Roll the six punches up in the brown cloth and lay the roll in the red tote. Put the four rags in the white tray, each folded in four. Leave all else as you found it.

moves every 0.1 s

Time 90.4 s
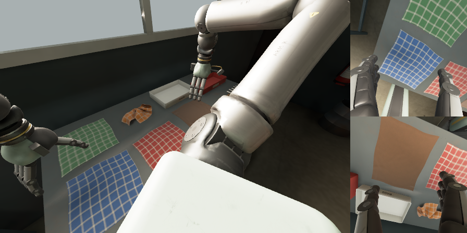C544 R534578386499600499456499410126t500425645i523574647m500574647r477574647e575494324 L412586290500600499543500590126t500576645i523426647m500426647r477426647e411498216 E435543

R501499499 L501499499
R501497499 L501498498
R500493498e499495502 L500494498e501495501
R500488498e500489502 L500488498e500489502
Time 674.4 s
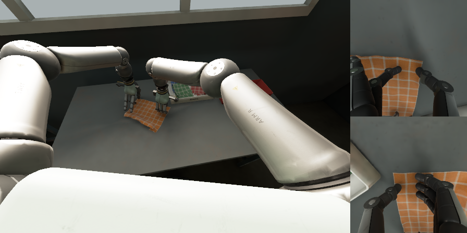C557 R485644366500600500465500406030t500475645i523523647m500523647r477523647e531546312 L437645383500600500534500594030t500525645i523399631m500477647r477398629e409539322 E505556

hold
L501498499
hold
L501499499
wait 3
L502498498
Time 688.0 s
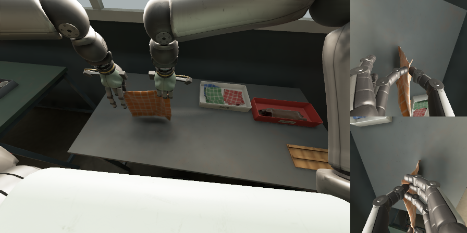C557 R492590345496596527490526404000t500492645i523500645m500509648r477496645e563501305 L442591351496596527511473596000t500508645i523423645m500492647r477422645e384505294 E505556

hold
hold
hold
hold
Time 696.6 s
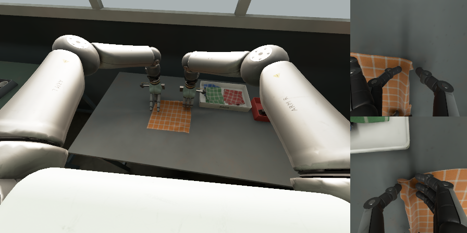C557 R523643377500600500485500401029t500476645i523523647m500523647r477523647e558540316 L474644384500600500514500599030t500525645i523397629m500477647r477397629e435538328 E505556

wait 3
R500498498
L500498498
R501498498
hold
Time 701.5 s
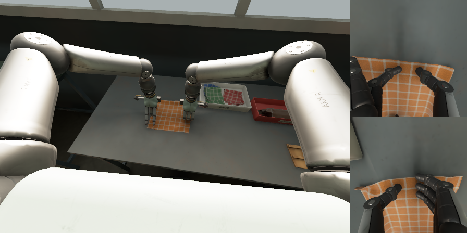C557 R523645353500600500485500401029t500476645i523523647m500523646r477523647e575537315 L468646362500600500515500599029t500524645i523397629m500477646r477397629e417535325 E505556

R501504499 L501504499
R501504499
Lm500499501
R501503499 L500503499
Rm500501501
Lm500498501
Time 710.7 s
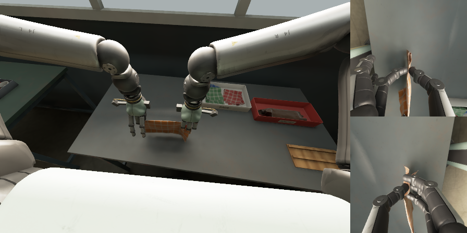C557 R517612316500600500485500401000t500492644i523497645m500510648r477500645e585512306 L464612324500600500515500599000t500509645i523422645m500491646r477422645e397512310 E505556

hold
hold
hold
hold
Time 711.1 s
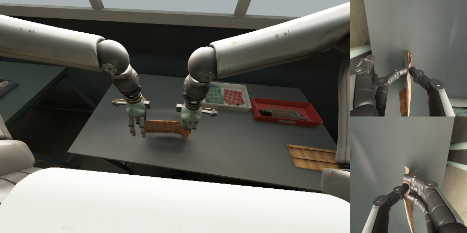C557 R517612316500600500485500401000t500492644i523497645m500510648r477500645e585512306 L464612324500600500515500599000t500509645i523422645m500491646r477422645e397512310 E505556

hold
hold
hold
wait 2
R501505506 L501504506
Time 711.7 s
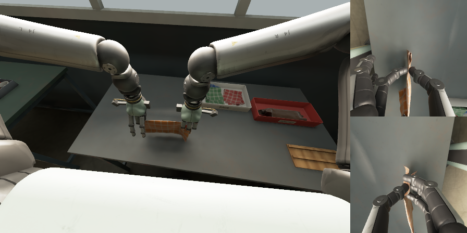C557 R517612316500600500485500401000t500492644i523497645m500510648r477500645e585512306 L464612324500600500515500599000t500509645i523422645m500491646r477422645e397512310 E505556

R502510512 L502509513
R503513516 L503513516
R504513517 L503514517
R504513517 L503513516
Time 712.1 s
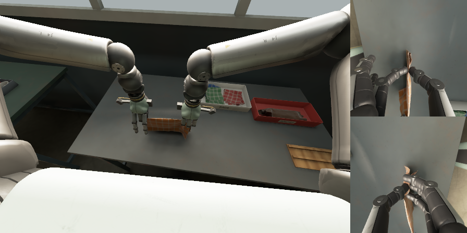C557 R518617323500600500485499401000t500492644i523497645m500510648r477500645e584515308 L465618331500600499515501599000t500509645i523422645m500491646r477422645e400516313 E505556

R503514516 L502513516
R503514516 L503513516501500500500
R503514517 L503514517
R503513517501500500500 L503514517
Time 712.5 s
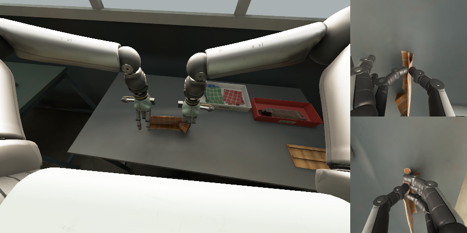C557 R519623331500600499485499401000t500492644i523497645m500510648r477500645e583520310 L466624339500600500515500599000t500509645i523422645m500491646r477422645e403520316 E505556

R503514516 L502514517e512507508
R503515515 L502514516
R503514516 L503513516
R503514516 L503514516
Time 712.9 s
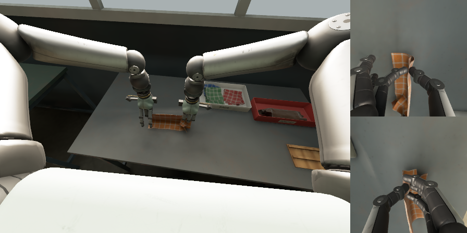C557 R520630338500600500485500401000t500492644i523497645m500510648r477500645e581524312 L467630346500600500515500599000t500509645i523422645m500491646r477422645e408523319 E505556

R503515516 L503515516
R503515516 L503514516
R503515516 L503514516
R503514516 L502514516
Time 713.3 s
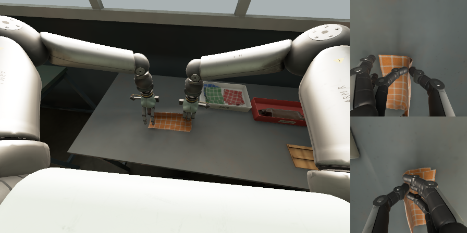C557 R521636346500600500485500401000t500492644i523497645m500510648r477500645e579529313 L468637354500600500515500599000t500509645i523422645m500491646r477422645e412527322 E505556

R503514516 L502514516
R503513517e486509504 L503513517
R503512517 L503512517
R503509516 L502509516
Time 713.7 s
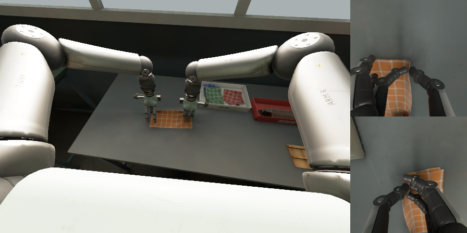C557 R522642352500600500485500401000t500492644i523497645m500510648r477500645e575533315 L469643360500600500515500599000t500509645i523422645m500491646r477422645e417532324 E505556

R502506513 L502506513
R502503508 L502502508
R501501502501500499500
L501498499501500500500
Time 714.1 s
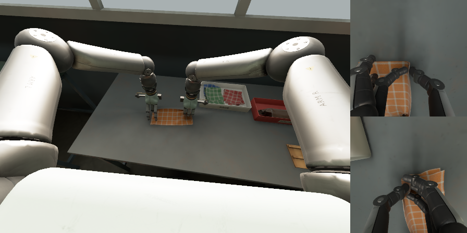C557 R523645357500600500485500401000t500493644i523497645m500510648r477500645e572535315 L470645365500600500515500599000t500509645i523422645m500491646r477422645e420534325 E505556

L500499498
hold
hold
hold
hold
L500499499
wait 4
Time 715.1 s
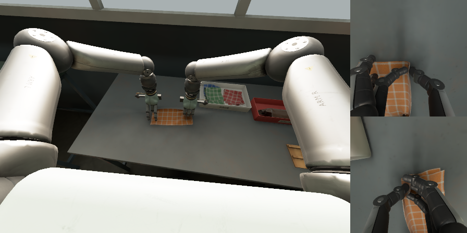C557 R523645357500600501485501401000t500493644i523497645m500510648r477500645e572535315 L469645365500600500515500599000t500509645i523422645m500491646r477422645e420534325 E505556

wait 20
R501499499t500506497i500502500m500493497r500501500 L500499500t500492496i500498499m500513494r500498499
R501499500t500495500i500514502m500503499r500511502 L500499501t500501498i500489495m500503497r500489495
R501499501t500482501i500521502m500515499r500523502 L501499502t500511500i500479488m500491500r500481489
R501499502t500476501i500525501m500519499r500527501 L501498501t500515501i500484490m500486501r500478485
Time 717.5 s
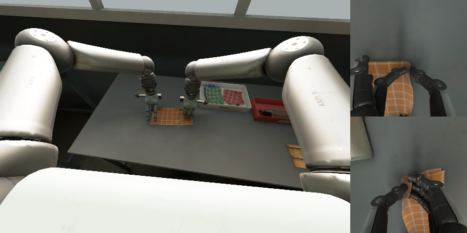C557 R523645358500600500485500401014t500485645i523510646m500517647r477513647e572535315 L470645366500600500515500599007t500513644i523408638m500489645r477409639e420534325 E505556

Rt500479501i500520501 L501498501t500515501i500488491m500485502
R501498501i500516500r500512500 L501498501t500509500m500491501
R500498501 L501499501
R501498502 L500498501m500499500
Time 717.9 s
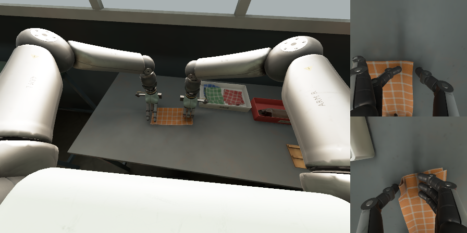C557 R523644359500600501485501401042t500469645i523528646m500529647r477529647e572535315 L470645367500600500515500599030t500524645i523405636m500477647r477398629e421534326 E505556

R501499501 L500498501
R501499501r500501500 L500498501
R500499501 L501499501
R501499501 L501499501
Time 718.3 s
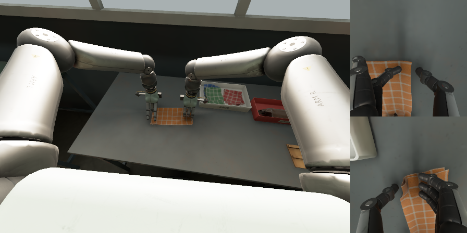C557 R523644360500600501485501401043t500468645i523530646m500530647r477530647e571535315 L470645368500600500515500599030t500525645i523405636m500477647r477398629e421533326 E505556

R501499500
hold
hold
R500493500 L501493501
R501488502 L501488502
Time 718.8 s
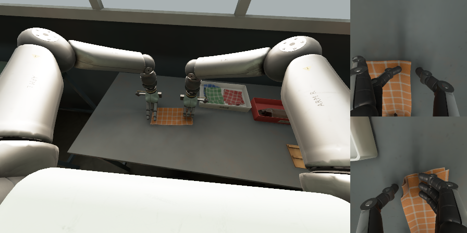C557 R523643360500600500485501401043t500468645i523530646m500530647r477530647e571534315 L470644368500600500515500599030t500525645i523405636m500477647r477398629e421533326 E505556

R501486502 L500485502
R501485501500502500500 L499485501
R499479500500505500500 L496478500e499485497
R497473498500508500500 L493472498
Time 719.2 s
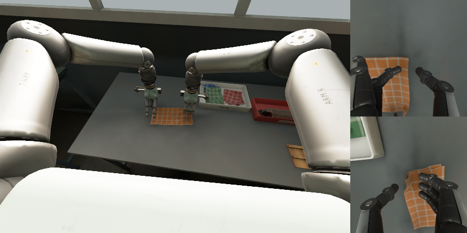C557 R523636361500600501482501402043t500468645i523530646m500530647r477530647e572530314 L469637369500600500515500599030t500525645i523405636m500477647r477398629e420528324 E505556

R494471495500511500500 L490469495
R492473494500514500500 L487470493
R490483494500516500500 L484481492
R489493493499517501500 L483491491
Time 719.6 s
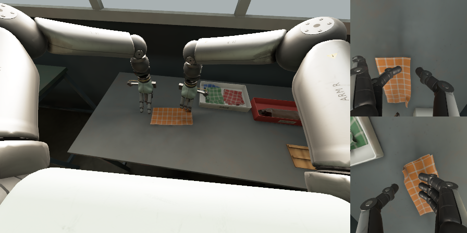C557 R520626360500600501463501407043t500468645i523530646m500530647r477530647e572526314 L464625368500600501515499599030t500525645i523405636m500477647r477398629e414521321 E505556

R488499493499517501500 L483496491
R489499493500517500500 L484496491
R489498492500517500500 L485495491
R489498492500517500500 L485495490
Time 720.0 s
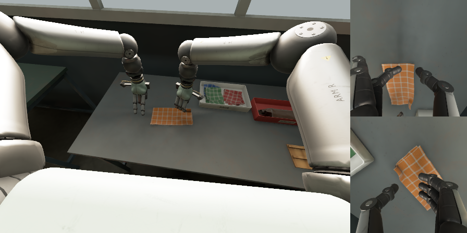C557 R515625357500600500440500420043t500468645i523530646m500530647r477530647e571528314 L456624364500600500515500599030t500525645i523405636m500477647r477398629e407520317 E505556

R489499493500517500500e491502501 L485495490
R490499493500517500500e490496500 L485495491
R490498493500517500500e490495500 L485496492
R490498493500518500500e490500501 L485496491
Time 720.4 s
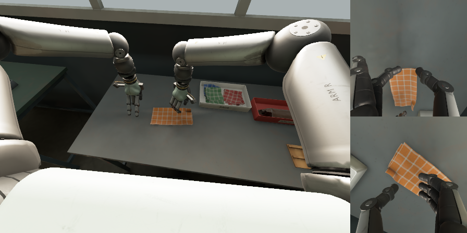C557 R510625355500600500423500436043t500468645i523530646m500530647r477530647e567527315 L450622361500600501515499599030t500525645i523405636m500477647r477398629e400519314 E505556

R490498493500517501500e493503501 L486496491
R489498493500517501500 L485495491
R490498493500517500500e490502501 L485495491
R490498493500517500500e489497500 L485495491
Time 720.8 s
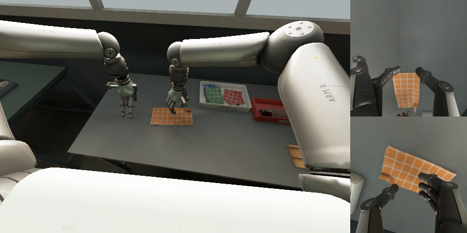C557 R505625352500600500408500461043t500468645i523530646m500530647r477530647e564528315 L443621358500600500515500599030t500525645i523405636m500477647r477398629e394518310 E505556

R490498493500517500500e490498500 L485495491
R489498493500517500500e491501500 L485495491
R489498493500517501500e491500500 L485496491
R490498493500517500500e490497499 L485496491
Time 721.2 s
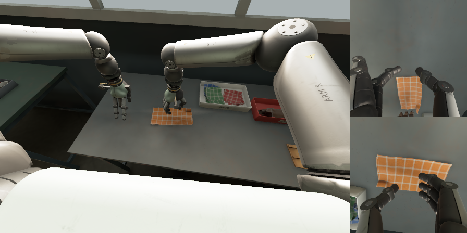C557 R501624350500600500401500483043t500468645i523530646m500530647r477530647e561527315 L437619355500600500515500599030t500525645i523405636m500477647r477398629e388518305 E505556

R490498493500516500500e489500500 L485495491
R490498493500515500500e492502500 L486495491
R492498494500512500500 L489496493
R495499496500508500500 L493497494
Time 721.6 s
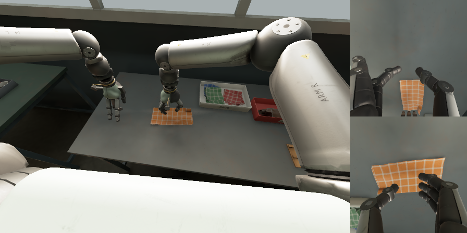C557 R496623348500600500400500508043t500468645i523530646m500530647r477530647e557526315 L430617351500600501515499599030t500525645i523405636m500477647r477398629e383518300 E505556

R498499498500504501500 L497498496
hold
hold
hold
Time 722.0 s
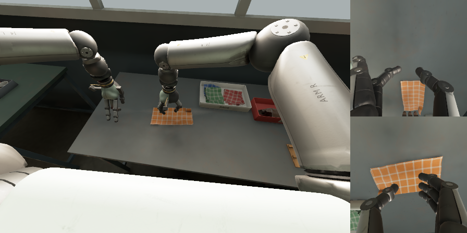C557 R495623347500600500401500511043t500468645i523530646m500530647r477530647e557527315 L429617351500600500515500599030t500525645i523405636m500477647r477398629e382519299 E505556

hold
R511499500501500500500t500504500i500497500m500497500r500496500
R523499503501501500500t500505500i500496500m500495500r500495500
R537498506501502500500t500501500i500500501m500499500r500499500
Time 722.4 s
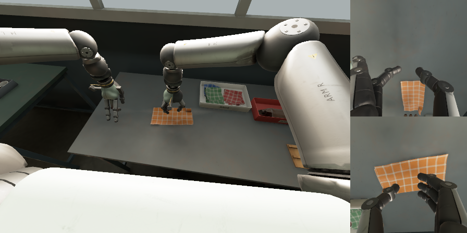C557 R501623348500600501401500512038t500471645i523527646m500527647r477527647e562527315 L429617351500600500515500599030t500525645i523405636m500477647r477398629e382519299 E505556

R545498508500503500500t500505499i500498500m500498500r500498500
R552497509500503500500t500502500i500499500m500499500
R554497509501503499500m500499500e538495493
R555497509501503499500t500505499i500497500m500497500r500497500e537495491
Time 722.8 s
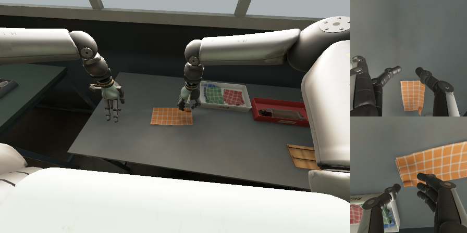C557 R523623352500600502401500517035t500473645i523527647m500526647r477526647e578525312 L428617351500600500515500599030t500525645i523405636m500477647r477398629e382519299 E505556

R553497509501503500500t500501500i500498500m500499500r500499500e535497490
R555498510501503500500t500499500e535498488
R556497510501503500500t500498500
R555498509500503500500
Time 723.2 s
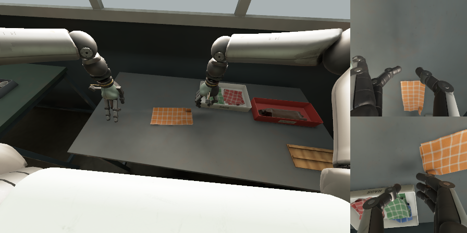C557 R544622356500600503402499521033t500474645i523525647m500525647r477525647e595524307 L428617351500600500515500599030t500525645i523405636m500477647r477398629e382519299 E505556

R554498509501503500500
R554499511501503499500
R553500512501504499500e519501489
R554502513501505500500e515501491
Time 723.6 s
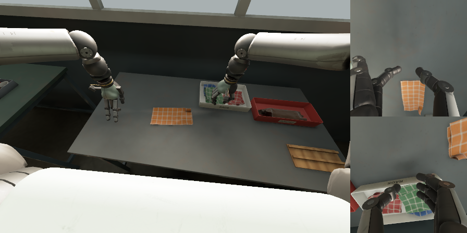C557 R567622361500600504403499526034t500473645i523525647m500525647r477525647e606524301 L428617351500600500515500599030t500525645i523405636m500477647r477398629e382519299 E505556

R553503515501504500500
R553505516501504500500
R553506516501505500500
R553506515501505500500
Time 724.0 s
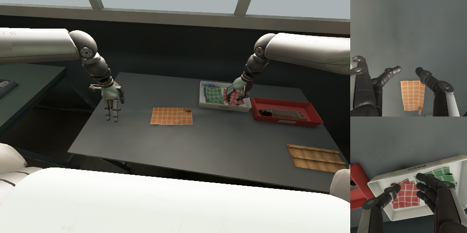C557 R592624369500600505406498533034t500473645i523525647m500525647r477525647e611527297 L428617351500600500515500599030t500525645i523405636m500477647r477398629e381519299 E505556

R551506515501505499500
R542513512501504499500
R532519510501503499500
R519522506
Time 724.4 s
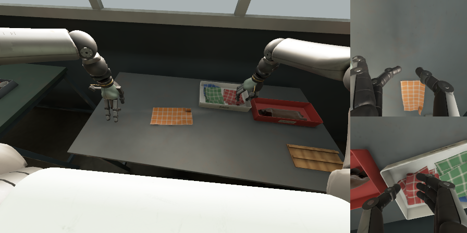C557 R609631374501600505408499538034t500473645i523525647m500525647r477525647e610532299 L428617351500600500515500599030t500525645i523405636m500477647r477398629e381519299 E505556

R508518502
R502509499500500500500
R500502499
L500499499
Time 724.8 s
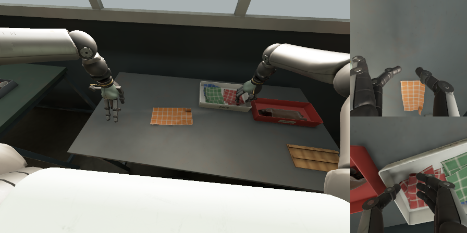C557 R610635375500600505408499538034t500473645i523525647m500525647r477525647e609536300 L428617351500600500515500599030t500525645i523405636m500477647r477398629e381519299 E505556

hold
hold
R500499498
R499501499500500501500t500503500i500497500m500497500r500496500
R497506501498499504500t500501500i500499500m500499500r500499500
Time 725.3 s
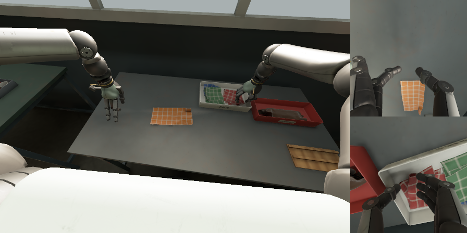C557 R610635375500600505408498538033t500473645i523525647m500524647r477524647e609536300 L428617351500600500515500599030t500525645i523405636m500477647r477398629e382519299 E505556

R495509503497498506500t500505499i500498499m500497499r500497499
R495510503498497506500t500502500i500498500m500498500r500498500
R496508502499498504500i500499500m500499500r500499500
R498507500t500504499i500498500m500498500r500498500
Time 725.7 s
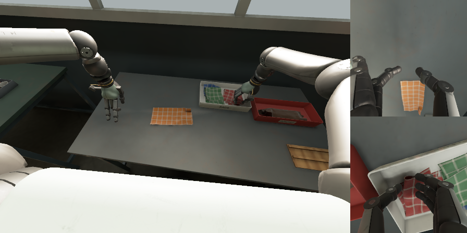C557 R608639376492600501407492535028t500476644i523522646m500522646r477521646e604541304 L428617351500600500515500599030t500525645i523405636m500477647r477398629e382519299 E505556

R499505499500500501500t500501500i500499500m500499500r500499500
R500505498t500502500r500498500
R500505498t500499501r500500501
R500506498t500502500i500499500m500499500r500499500
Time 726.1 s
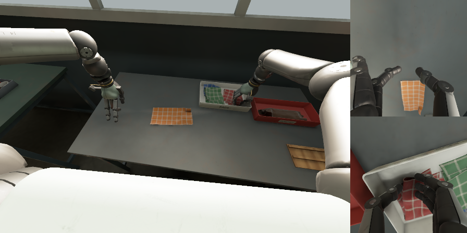C557 R608642377491600501407491535025t500478644i523521646m500521646r477520647e603543305 L428617351500600500515500599030t500525645i523405636m500477647r477398629e381519299 E505556

R500505498t500499500m500500501r500501500
hold
hold
hold
hold
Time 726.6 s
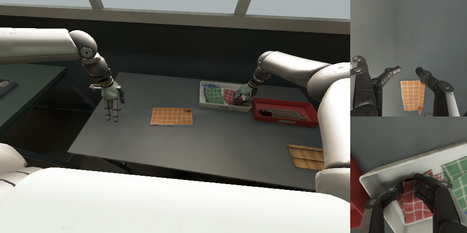C557 R608643377491600501407491535026t500477644i523521646m500521647r477521647e603544305 L428617351500600500515500599030t500525645i523405636m500477647r477398629e382519299 E505556

R499500499501500503500t500502501i500498501m500496500r500496500
R498500499501500505500t500504501i500496501m500494500r500495500
R498500499r500495500
R497500499500500502500t500505500i500494500m500494500r500495500
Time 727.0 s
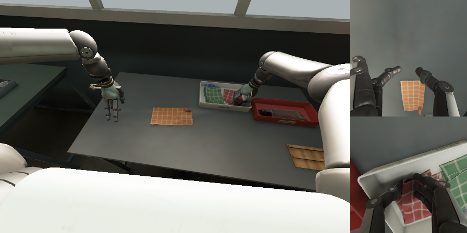C557 R607643377487599502407487535020t500479645i523518647m500517647r477517647e604545304 L428617351500600500515500599030t500525645i523405636m500477647r477398629e382519299 E505556

Rt500506500i500494500m500494500r500495500
R497501500t500506499i500494499m500494499r500495500
R496501500t500506499i500494499m500493499r500495500
Rt500506500i500494500m500494500r500495500
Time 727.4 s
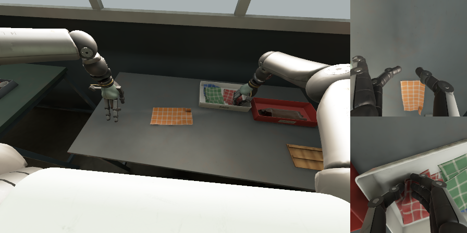C557 R607643377486599502407487535010t500483645i523512647m500511647r477512647e603545305 L428617351500600500515500599030t500525645i523405636m500477647r477398629e382519300 E505556

R496500499t500506500i500495500m500495500r500495500
R496500500t500501500i500495500m500495500r500495500
Ri500494500m500494499r500494500
Ri500495500m500493499r500494500
